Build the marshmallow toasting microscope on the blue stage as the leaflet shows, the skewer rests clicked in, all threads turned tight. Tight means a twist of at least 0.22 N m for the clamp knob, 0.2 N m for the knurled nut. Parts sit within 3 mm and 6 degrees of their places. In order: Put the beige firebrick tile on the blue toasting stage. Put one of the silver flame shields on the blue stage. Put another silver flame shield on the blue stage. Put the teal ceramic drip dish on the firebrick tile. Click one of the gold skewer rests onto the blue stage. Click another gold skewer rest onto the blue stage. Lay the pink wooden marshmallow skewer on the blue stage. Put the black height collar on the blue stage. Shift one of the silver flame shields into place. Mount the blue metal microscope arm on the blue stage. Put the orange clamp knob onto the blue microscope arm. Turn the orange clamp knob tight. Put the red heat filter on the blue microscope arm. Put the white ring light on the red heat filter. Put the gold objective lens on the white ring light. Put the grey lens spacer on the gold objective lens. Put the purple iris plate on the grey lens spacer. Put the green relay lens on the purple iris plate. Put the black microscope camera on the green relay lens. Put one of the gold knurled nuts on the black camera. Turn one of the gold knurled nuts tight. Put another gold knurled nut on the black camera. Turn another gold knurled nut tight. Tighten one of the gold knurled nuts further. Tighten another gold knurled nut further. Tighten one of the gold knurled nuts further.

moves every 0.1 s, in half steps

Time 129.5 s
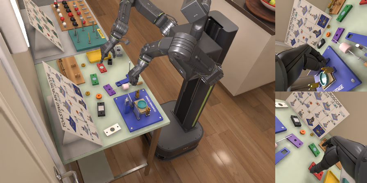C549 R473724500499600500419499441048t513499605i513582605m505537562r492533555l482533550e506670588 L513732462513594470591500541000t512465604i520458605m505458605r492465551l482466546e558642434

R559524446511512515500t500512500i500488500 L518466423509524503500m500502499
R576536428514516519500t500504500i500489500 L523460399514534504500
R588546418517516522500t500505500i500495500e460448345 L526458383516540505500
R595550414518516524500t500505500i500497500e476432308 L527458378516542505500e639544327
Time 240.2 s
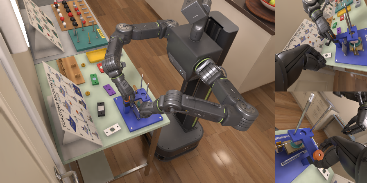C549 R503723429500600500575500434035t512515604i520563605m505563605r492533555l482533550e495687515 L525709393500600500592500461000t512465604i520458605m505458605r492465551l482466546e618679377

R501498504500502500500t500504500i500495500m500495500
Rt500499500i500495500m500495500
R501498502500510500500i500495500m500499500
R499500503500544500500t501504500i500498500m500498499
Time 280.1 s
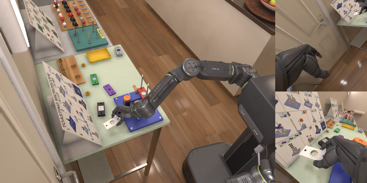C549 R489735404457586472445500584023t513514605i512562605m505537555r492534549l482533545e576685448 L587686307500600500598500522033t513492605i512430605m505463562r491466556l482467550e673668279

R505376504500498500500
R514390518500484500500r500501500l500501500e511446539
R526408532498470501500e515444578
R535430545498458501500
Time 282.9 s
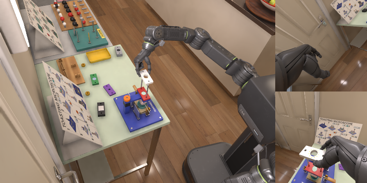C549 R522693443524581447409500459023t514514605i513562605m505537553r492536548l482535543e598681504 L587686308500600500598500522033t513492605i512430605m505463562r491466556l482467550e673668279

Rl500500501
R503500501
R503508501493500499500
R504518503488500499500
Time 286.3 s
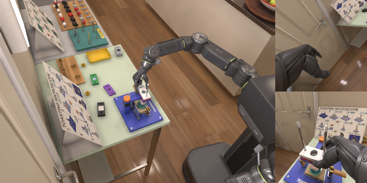C549 R522722443524578441408498460027t514512605i512565606m505537554r492536548l482535544e601693509 L587686308500600500598500522033t513492605i512430605m505463562r491466556l482467550e672668279

Rt500497500i500503500
Rt499496500i500506500m500499503r500500501l500499502
Rm500500505r500498505l500499503
Rm500499506l500500503
Rm500500505r500500503l500500502
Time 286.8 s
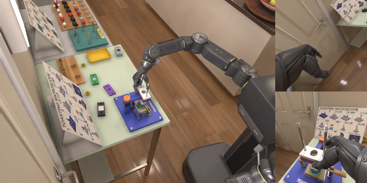C549 R522722443524578441408498460033t513508605i512570606m505537559r492534552l482534547e601693509 L587686308500600500598500522033t513492605i512430605m505463562r491466556l482467550e672668279

R503486501r500500502
R503468501l500500501
R503442501m500500501r500500502l500500501
R504418498r500499502l501499502
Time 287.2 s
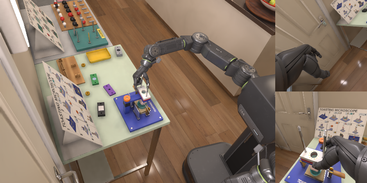C549 R522718443523578441408498460033t513508605i512570606m505537562r492534554l481534548e601692509 L587686308500600500598500522033t513492605i512430605m505463562r491466556l482467550e672668279

R504402498
R504392500
R503398501e493462486
R504412500
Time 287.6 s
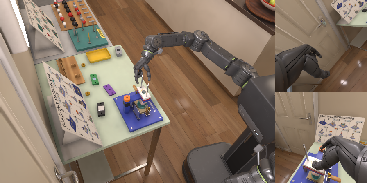C549 R522703443523578441408498460033t513508605i512570606m505537562r492533555l482533550e600687507 L587686308500600500598500522033t513492605i512430605m505463562r491466556l482467550e672668279

R502434499
hold
hold
hold
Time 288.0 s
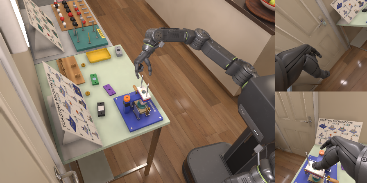C549 R522695443524578441408498460033t513508605i512570606m505537562r492533556l482533550e599684506 L587686308500600500598500522033t513492605i512430605m505463562r491466556l482467550e673668279

R503496501
hold
hold
B500498501
B501494503
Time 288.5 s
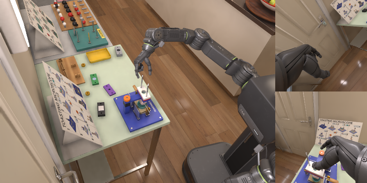C549 R522694443524578442408498460033t513508605i512570606m505537562r492533556l482533550e599684506 L587686308500600500598500522033t513492605i512430605m505463562r491466556l482468550e673668279

B503487507
B504479510
B505472514
B506466517
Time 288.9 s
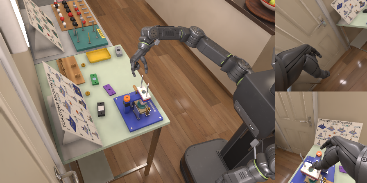C549 R516695447526578442410498457033t513508605i512570606m505537562r492533556l482533550e593684511 L586686313500600500597500525033t513492605i512430605m505463562r491466556l482467550e672668286

B508459520
B510453523
B511448527
B512443529
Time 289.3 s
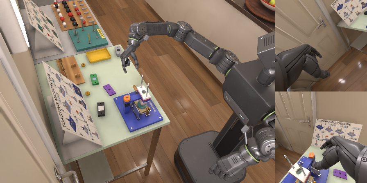C549 R504695453530578444413498450033t513508605i512570606m505537562r492533556l482533550e577684522 L583686325500600500595500532033t513492605i512430605m505463562r491466556l482468550e672668303

B512439531
B513435532
B514432534
B515430535
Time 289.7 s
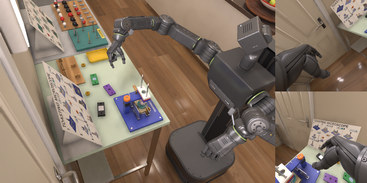C549 R487694461535578447418497442033t513508605i512570606m505537562r492533556l482533550e553684536 L579686341500600500591500541033t513492605i512430605m505463562r491466556l482467550e669668327

B515429536
B515428537
B516427537
B516428536
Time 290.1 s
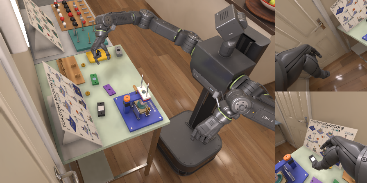C549 R468694467540578451425498434033t513508605i512570606m505537562r492533556l482533550e525684549 L571686358500600500586500551033t513492605i512430605m505463562r491466556l482467550e663668353

B515429535
B514431534
B513434533
B513438532
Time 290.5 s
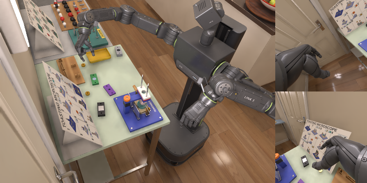C549 R448695472545577456432498427033t513508605i512570606m505537562r492533556l482533550e498684558 L562686373500600500581500559033t513492605i512430605m505463562r491466556l482467550e654668378

B512442530
B511447527
B510452524
B509458521
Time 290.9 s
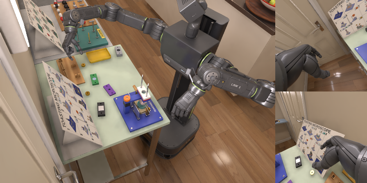C549 R434695473548577459438498422033t513508605i512570606m505537562r492533556l482533550e475684564 L555686384500600500576500565033t513492605i512430605m505463562r491466556l482467550e646668397

B507464518
B505470515
B504477512
B503484508
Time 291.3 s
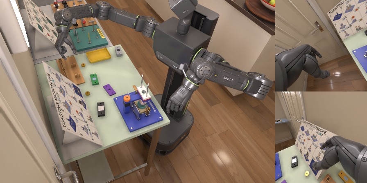C549 R426695474550577461441498419033t513508605i512570606m505537562r492533556l482533550e462684566 L551686390500600500573500568033t513492605i512430605m505463562r491466556l482467550e640668407

B502492504
hold
hold
hold
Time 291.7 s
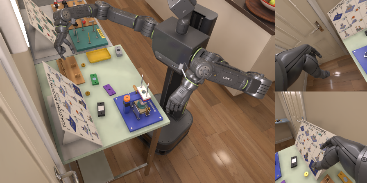C549 R426694473550578462442498419033t513508605i512570606m505537562r492533556l482533550e460684566 L551686389500600500573500569033t513492605i512430605m505463562r491466556l482467550e639668409

hold
hold
hold
hold
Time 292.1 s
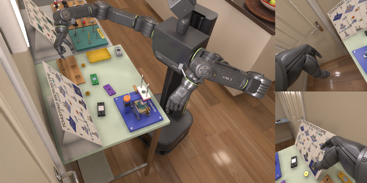C549 R425695473550577462442498419033t513508605i512570606m505537562r492533556l482533550e460684566 L551686390500600500573500569033t513492605i512430605m505463562r491466556l482467550e639668409

R504498500
hold
hold
R486516507500506500500i500501500
R469536514500514500500
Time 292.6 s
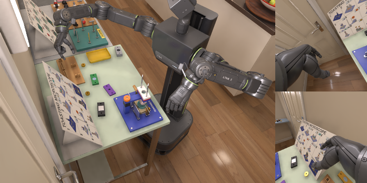C549 R425695473550578461441498419033t513508605i512571606m505537562r492533556l482533550e460684566 L551686390500600500573500569033t513492605i512430605m505463562r491466556l482467550e639668409

R449564523502524500500
R434584528502530500500
R426598534504532502500
R422604533502534502500
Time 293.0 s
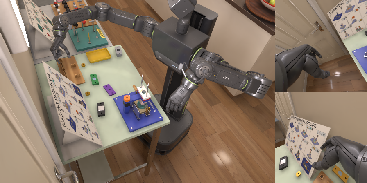C549 R415707477544578455431498428034t513508605i512571606m505537562r492533556l482533550e460688569 L551686390500600500573500569033t513492605i512430605m505463562r491466556l482467550e639668409

R422606533504534502500
R422606533502536500500e498524500
R422606533504536500500
R422606533504536500500
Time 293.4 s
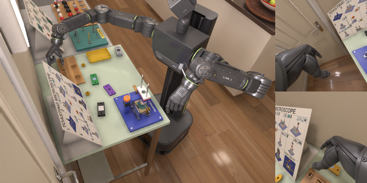C549 R402724482536579449418500442034t513508605i512571606m505537562r492533556l482533550e460692569 L551686390500600500573500569033t513492605i512430605m505463562r491466556l482467550e639668409

R422606533504536502500
R426604532502534502500
R438596526502530502500
R455580519502522502500
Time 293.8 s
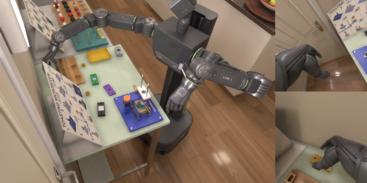C549 R390740486526579445409500458034t513508605i512571606m505537562r492533556l482533550e459698566 L551686390500600500573500569033t513492605i512430605m505463562r491466556l482467550e639668409

R473554512
hold
hold
R500500502500502500500
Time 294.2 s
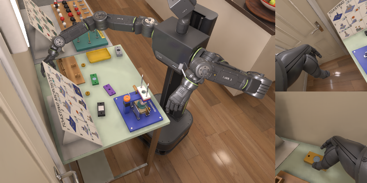C549 R386747488522580444407500463034t513508605i512571606m505537562r492533556l482533550e458701564 L551686390500600500573500569033t513492605i512430605m505463562r491466556l482467550e639668409

hold
R502498500
R502502500
R502516504500502500500
R503532510
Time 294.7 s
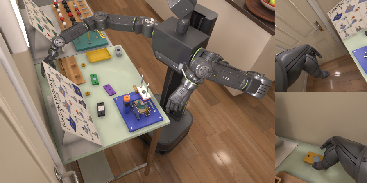C549 R386748488522580444407500463034t513508605i512571606m505537562r492533556l482533550e458701564 L551686390500600500573500569033t513492605i512430605m505463562r491466556l482467550e639668409

R503544510500504500500
R502546508
R502534504
hold
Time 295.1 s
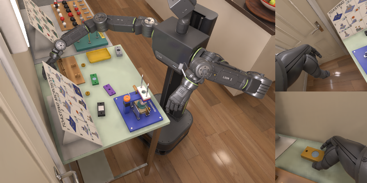C549 R386755489521580444406500465034t513508605i512571606m505537562r492533556l482533550e459704564 L551686390500600500573500569033t513492605i512430605m505463562r491466556l482468550e639668409

hold
hold
hold
Rt499505500i500497500
hold
